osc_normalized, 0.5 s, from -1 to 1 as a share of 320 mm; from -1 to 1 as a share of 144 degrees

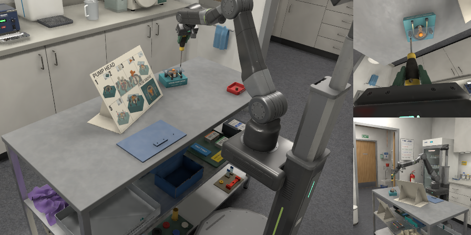R 758 -179 257, 48 -19 -86, 36 93 -1, 33. Base. Camera -496 1096 901, 59 -60 -54, -68 -73 6

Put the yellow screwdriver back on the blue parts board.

[-0.172, 0.275, 0.030, 0.000, 0.027, 0.254, 0.58, 0.000, 0.000, 0.000]
